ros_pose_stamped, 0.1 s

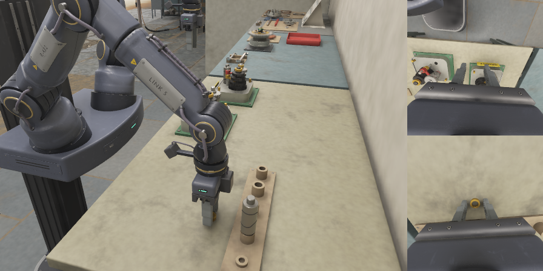R 543 -273 865, 1 1 -100, 0 100 1, 38. L 285 375 1066, 0 0 -100, 1 100 0, 41. Base. Camera 679 -784 1358, -25 84 -49, 96 29 0
right_pose: {position: {x: 0.5426, y: -0.2728, z: 0.8653}, orientation: {x: 0.001, y: 1.000, z: 0.003, w: 0.003}}
right_gripper: {position: 0.0379}
left_pose: {position: {x: 0.2850, y: 0.3754, z: 1.0659}, orientation: {x: -0.003, y: -1.000, z: 0.001, w: 0.001}}
left_gripper: {position: 0.0415}
base: {forward: 0.0000, left: 0.0000, turn_left: 0.000}

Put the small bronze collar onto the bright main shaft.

right_pose: {position: {x: 0.5426, y: -0.2726, z: 0.8653}, orientation: {x: 0.001, y: 1.000, z: 0.003, w: 0.003}}
right_gripper: {position: 0.0000}
left_pose: {position: {x: 0.2849, y: 0.3755, z: 1.0658}, orientation: {x: -0.003, y: -1.000, z: 0.001, w: 0.000}}
